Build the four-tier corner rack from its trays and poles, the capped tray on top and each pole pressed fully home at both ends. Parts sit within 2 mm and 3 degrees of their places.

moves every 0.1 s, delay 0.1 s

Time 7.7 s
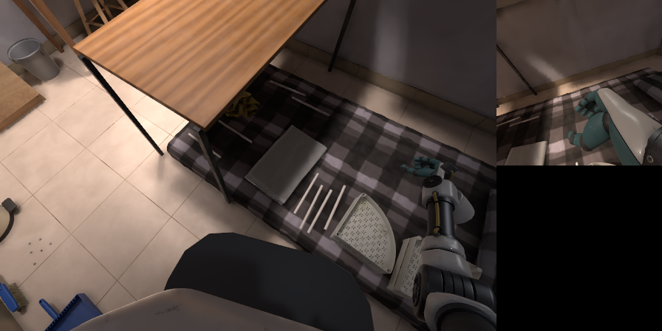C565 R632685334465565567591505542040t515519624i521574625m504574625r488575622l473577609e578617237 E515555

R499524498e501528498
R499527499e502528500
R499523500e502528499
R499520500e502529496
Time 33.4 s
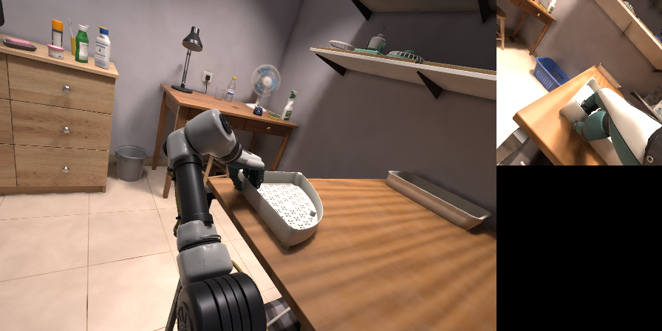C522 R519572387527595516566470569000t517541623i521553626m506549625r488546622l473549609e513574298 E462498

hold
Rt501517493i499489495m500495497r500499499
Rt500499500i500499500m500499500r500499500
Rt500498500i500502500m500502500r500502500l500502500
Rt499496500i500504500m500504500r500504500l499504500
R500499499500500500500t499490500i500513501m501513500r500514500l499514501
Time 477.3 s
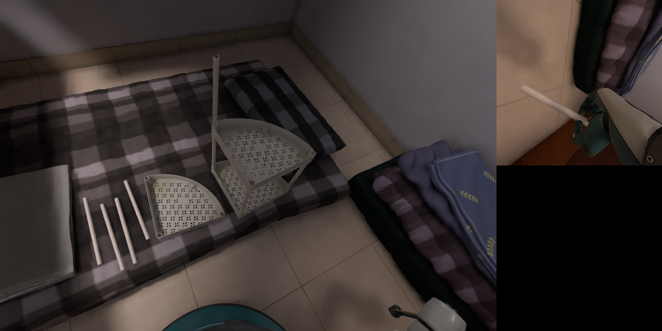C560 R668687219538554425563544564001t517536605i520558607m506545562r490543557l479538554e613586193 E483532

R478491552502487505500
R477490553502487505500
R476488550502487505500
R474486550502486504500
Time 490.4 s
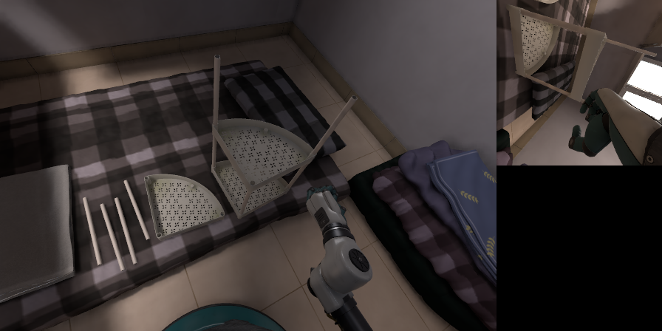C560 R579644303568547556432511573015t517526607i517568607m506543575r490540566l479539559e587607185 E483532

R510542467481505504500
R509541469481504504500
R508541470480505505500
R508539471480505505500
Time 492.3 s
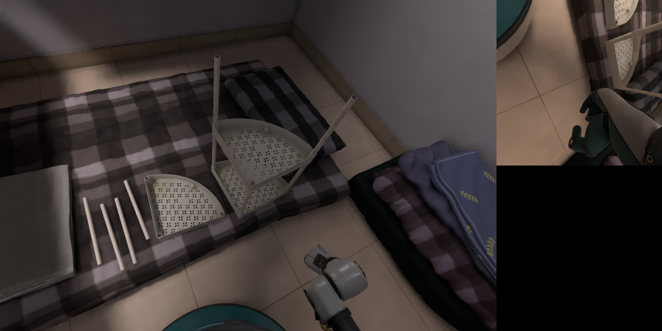C560 R587687265562578491442554561015t517526606i517568607m506543575r490540566l479539559e585608184 E483532

hold
hold
B500501503
B500502513
B500504528
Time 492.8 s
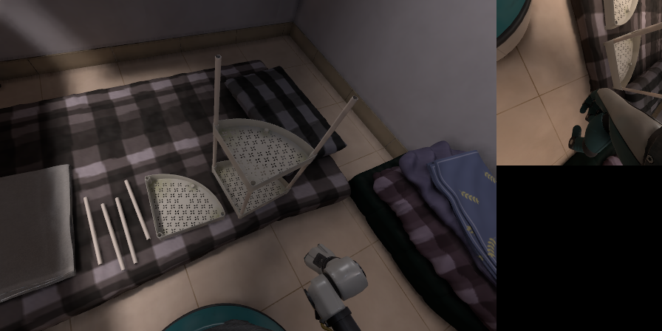C560 R587687265562578491442554561015t517526606i517568607m506543575r490540566l479539559e585608184 E483532

B499506543
B499507555
B499509565
B499510571
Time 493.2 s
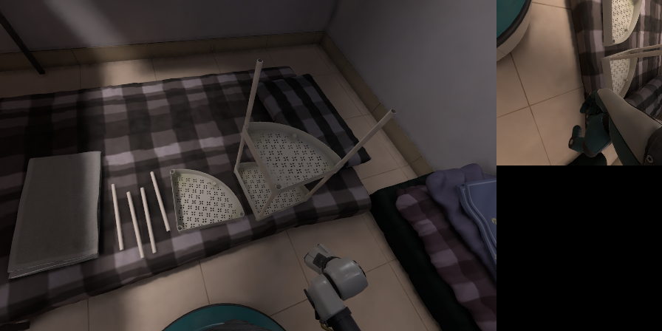C560 R587687265562578491442554561015t517526606i517568607m506543575r490540566l479539559e585608184 E483532

B499510575
B498510576
B498510572
B499509567
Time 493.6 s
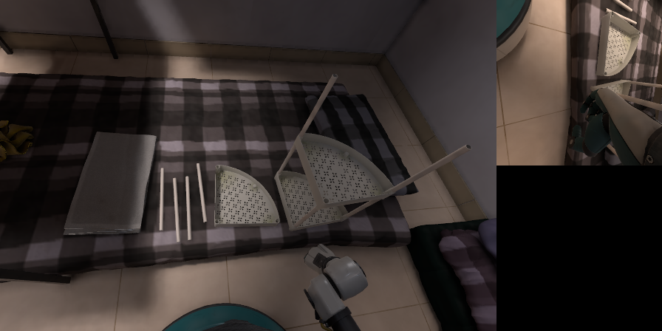C560 R587687265562578491442554561015t517526606i517568607m506543575r490540566l479539559e585608184 E483532

B500508557
B500506545
B499505532
B499502517
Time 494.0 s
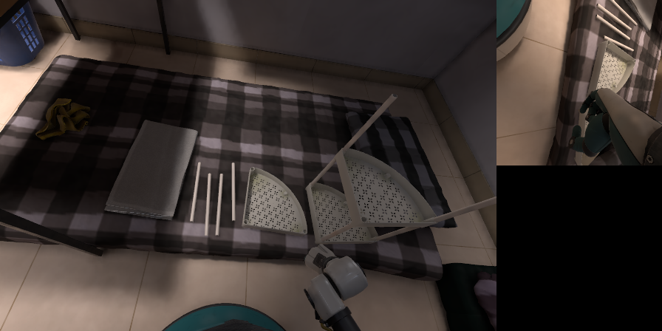C560 R588687265562578491442554561015t517526606i517568607m506543575r490540566l479539559e585608184 E483532

B501501509
B504500514
B507500529
B510501544
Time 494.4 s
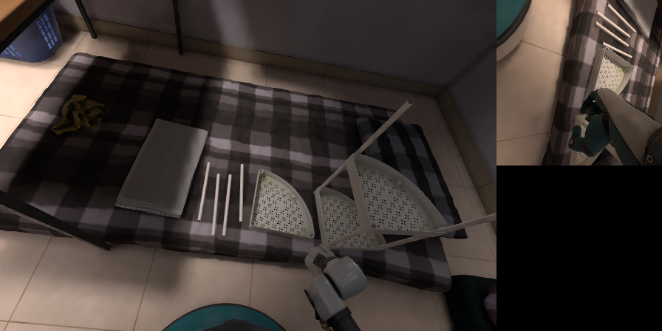C560 R587688265562578491442554561015t517526606i517568607m506543575r490540566l479539559e585608184 E483532

B513501557
B516502566
B517502572
B517502575
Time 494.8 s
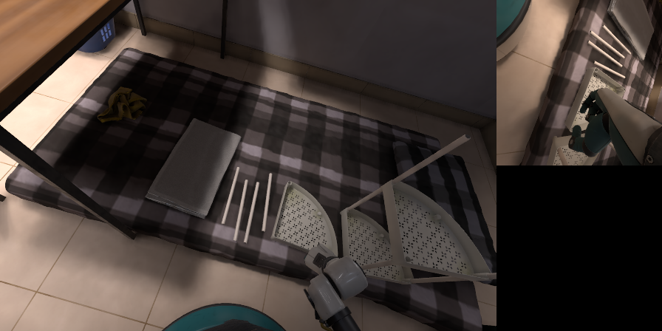C560 R587687265562578491442554561015t517526606i517568607m506543575r490540566l479539559e585608184 E483532

B517502575
B517502571
B515502564
B512501554
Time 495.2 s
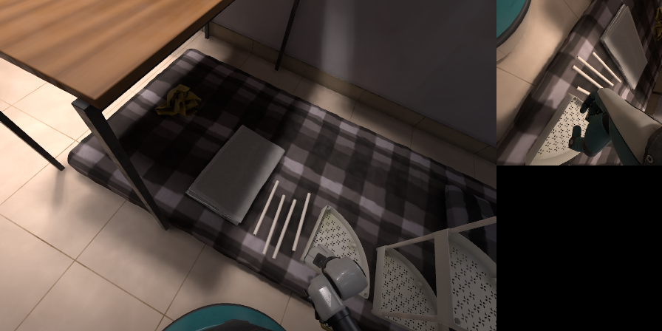C560 R587687265562578491442554561015t517526606i517568607m506543575r490540566l479539559e585608183 E483532

B509501541
B506500526
hold
hold
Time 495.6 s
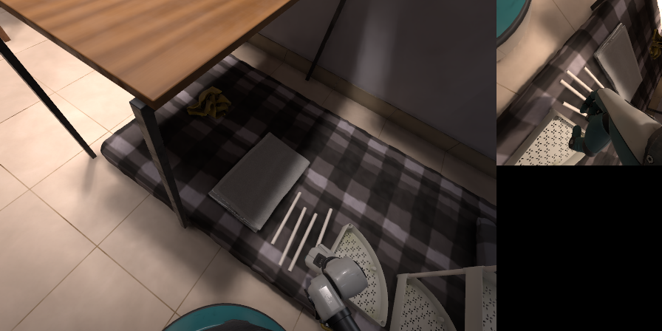C560 R588687265562578491442554561015t517526606i517568607m506543575r490540566l479539559e585608183 E483532

hold
hold
hold
R497499507503500501500
R495501514505500503500
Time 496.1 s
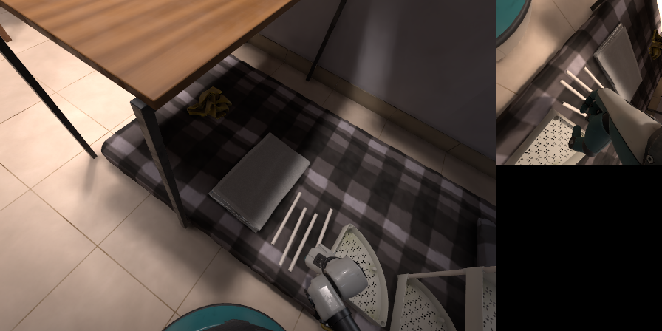C560 R587687265562578491442553561015t517526606i517568607m506543575r490540566l479539559e585608184 E483532

R492505525507499506500
R489509533508498507500
R487512540508496509500
R485516542507494510500
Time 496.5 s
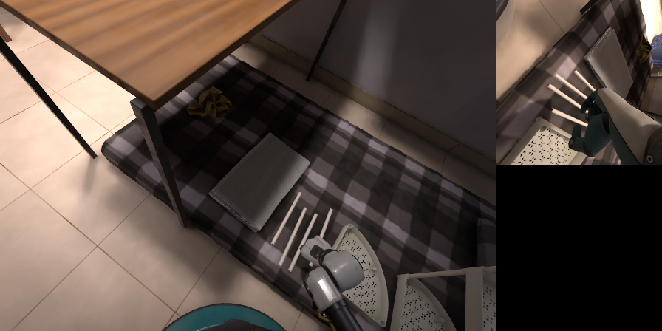C560 R584691277556583500437542565015t517526606i517568607m506543575r490540566l479539559e582612191 E483532

R484519541507493511500
R482522538506493513500
R480524534506492514500
R478526530506492515500
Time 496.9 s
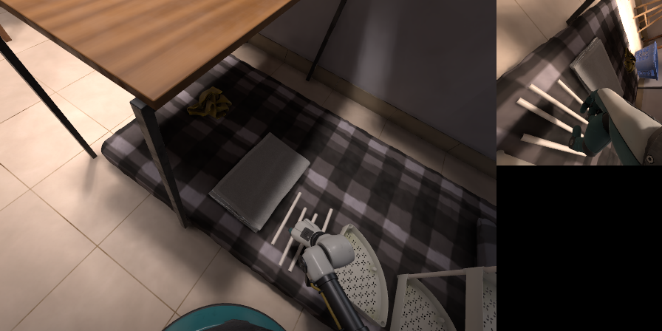C560 R576700294541591513425525561015t517526606i517568607m506543575r490540566l479539559e579618204 E483532

R477526521505493514500
R478523514505495513500
R482518507504497511500
R486513503503498508500
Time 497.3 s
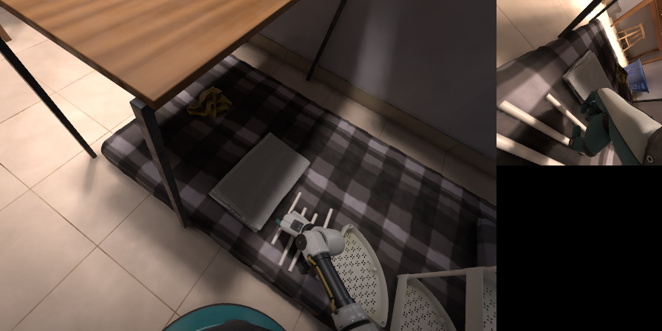C560 R567712303521595522417506556015t517526606i517568607m506543575r490540566l479539559e575620215 E483532

R492506501
hold
hold
hold
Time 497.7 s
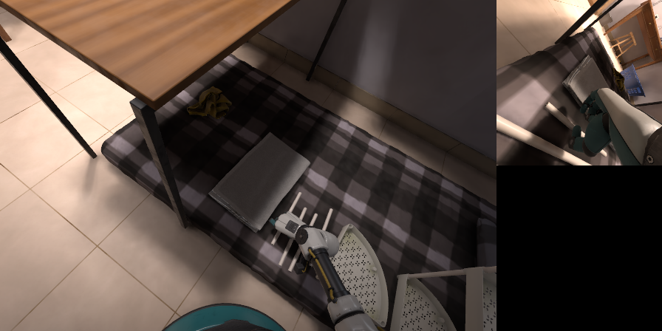C560 R564714304516596524416500554015t517526606i517568607m506543575r490540566l479539559e574620216 E483532

hold
R501508500
R501518502
R501522502
R501518502
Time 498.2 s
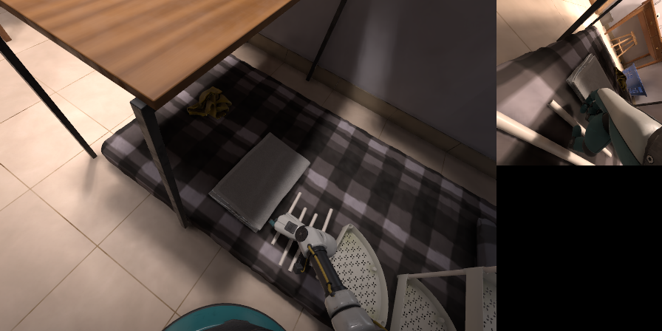C560 R564721304516596524416500554015t517526606i517568607m506543575r490540566l479539559e571621222 E483532

R500514500
R499510500
R500505499
hold
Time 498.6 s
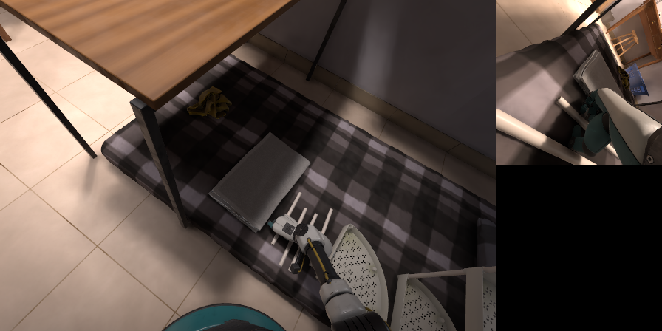C560 R564726305516596525416500554014t517526606i517567606m506543575r490540566l479539559e569621227 E483532

R500500499500500500500
R500500499i500501502
hold
Rt500504501i500497502
Ri500496501
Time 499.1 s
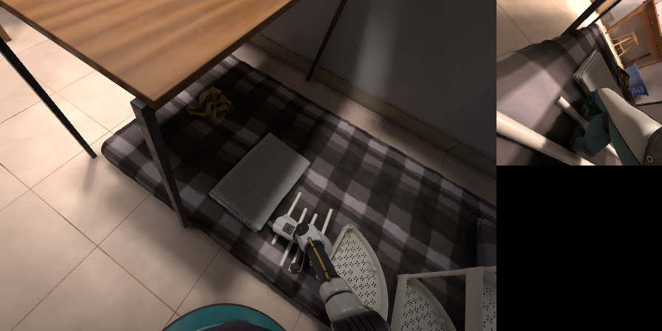C560 R564726305516596525416500554014t517526606i518567607m506543575r490540566l479539559e570621227 E483532

Rt500504500
Rt501503500i501496501
hold
Rt500502500i500496501
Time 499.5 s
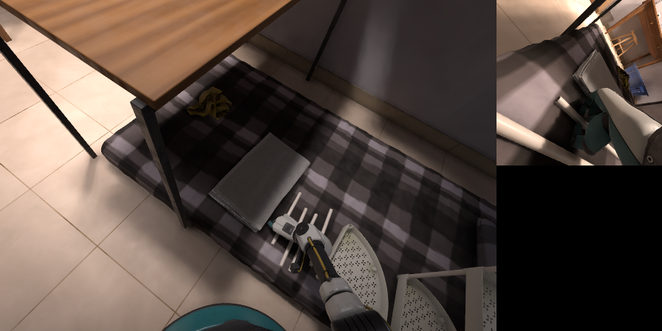C560 R564726305516596525416500554007t517531606i518563607m506543575r490540566l479539559e569621228 E483532

Rt500497500i500496501
Ri500496501
Ri500496501
Ri500496501
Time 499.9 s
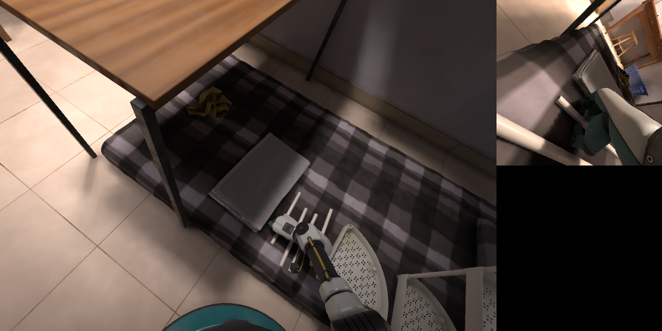C560 R564726305516596525416500555007t517529606i518559607m506543575r490540566l479539559e569621228 E483532

Ri500496501
Ri500496501
Ri500496501
Ri500500501
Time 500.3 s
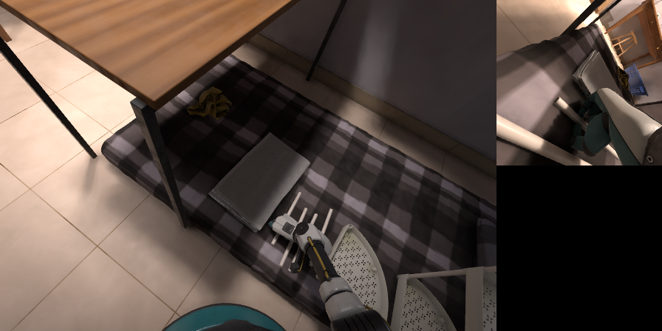C560 R564726306516596525416499555006t517528606i519556607m506543575r490540566l479539559e569621228 E483532

Rt501508497i501495497m500500498r500500499l500500499
Rt502515494i503488493m500500497r500500497l500500497
Rt502519491i504484489m500500497l501500497
Rm500500497r500500497
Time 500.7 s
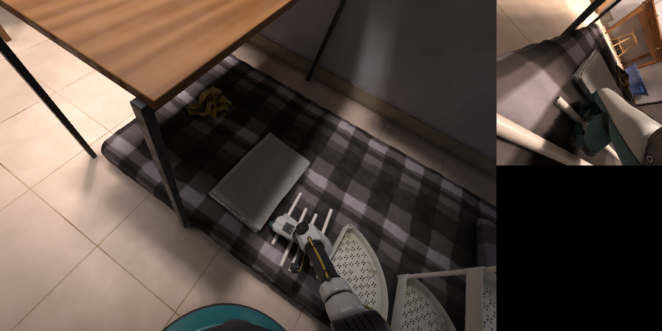C560 R564726305516596525416500555002t518532605i519555607m506544572r490540564l478539557e570621227 E483532

Rt501517491i504482489m500500497r500500497l501501498
Rm500500497l501501498
Ri504481488m500500497r500500497l500500498
Rl501498499
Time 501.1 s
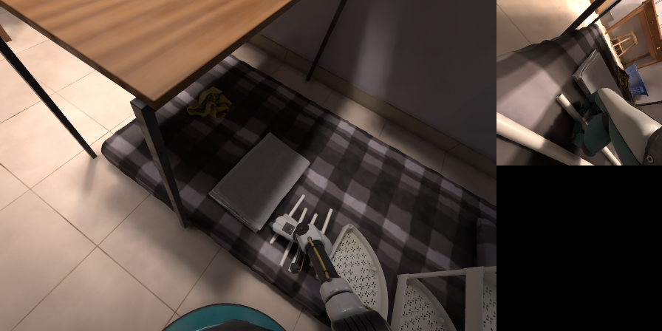C560 R564726305516596525416499554001t519534606i519556607m507544568r490540561l479540555e570621227 E483532

Rm500500498l501498500
hold
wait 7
R500495498
R500488498
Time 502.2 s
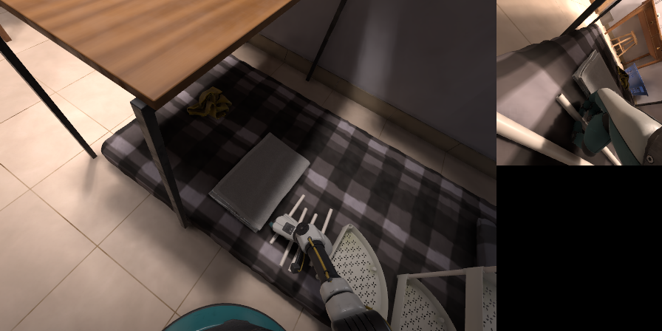C560 R564725305516596525416500554001t519534606i519556608m507544566r490540559l480538554e570621227 E483532

R500480500
R500475500
R500474500
R500477500
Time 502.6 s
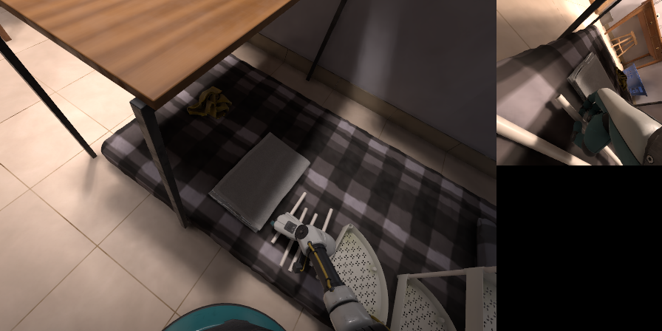C560 R564718305516596524416500554001t519534606i519556608m507544566r490540559l480538554e573621219 E483532

R500485500
R500493499
hold
hold
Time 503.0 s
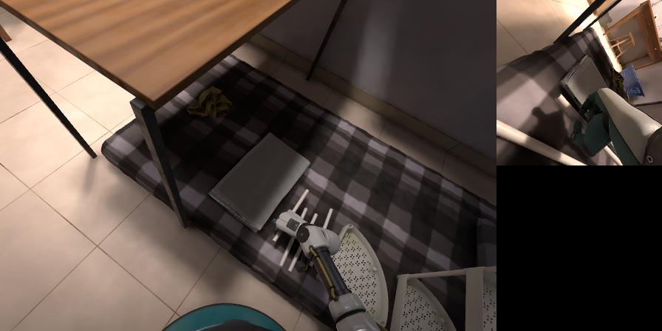C560 R564713305516596524416500554001t519534606i519556608m507544566r490540559l480538554e574620217 E483532

R497488499498499502500
R494477498495499504500
R488464497491499507500
R482459496488500509500
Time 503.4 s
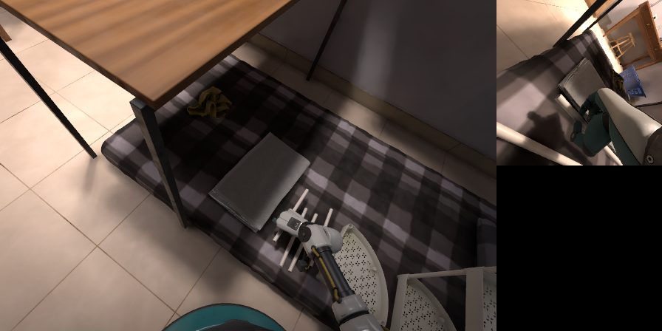C560 R563708304512597520416499554001t519534606i519556608m507544566r490540559l480538554e578619215 E483532

R475455495486500510500
R470455495485501511500
R466457494484502512500
R465459495484503512500
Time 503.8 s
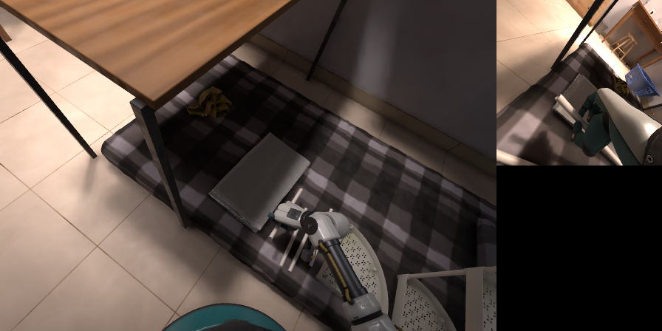C560 R551690302497600500416497555001t518534606i519556608m507544566r490540559l480538554e582617215 E483532

R465460495484503511500
R464460494484502511500
R463459493483502511500
R463459493483501511500
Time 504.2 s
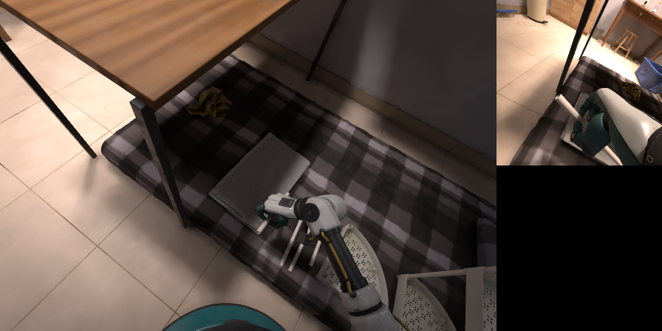C560 R536674299481596478419497558001t518534606i519556608m507544566r490540559l480538554e580618220 E483532

R463459492483501510500
R464459490483500509500
R468461488485499506500
R472464486486499504500
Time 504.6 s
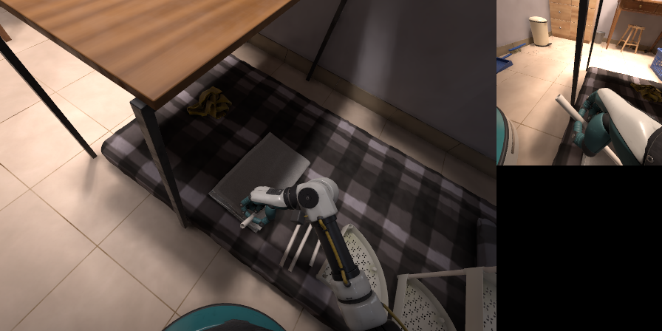C560 R521657294468585457420500560001t518534606i519556608m507544566r490540559l480538554e573620225 E483532

R479472485488500502500
R486479487492500501500
R493489491496500500500
R498495496
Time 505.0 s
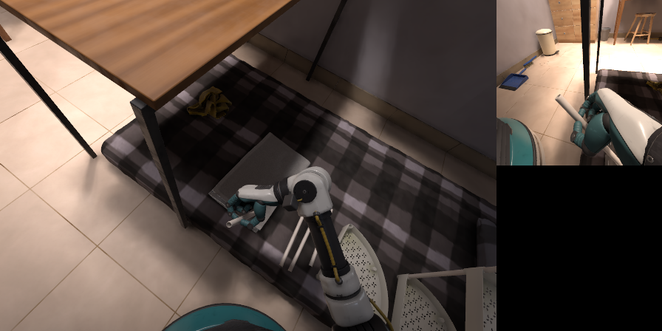C560 R513646289467577445419507559001t518534606i519556608m507544566r490540559l480538554e569621225 E483532

hold
hold
hold
B499500496
B499501488
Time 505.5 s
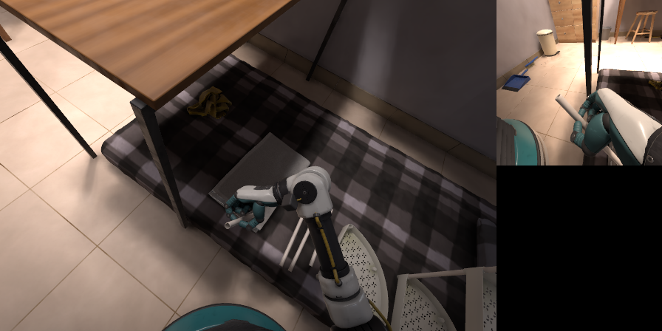C560 R513646288467576445419507559001t518534606i519556608m507544566r490540559l480538554e569621225 E483532

B498502479
B496503470
B495504462
R500498499500500500500 B494505454
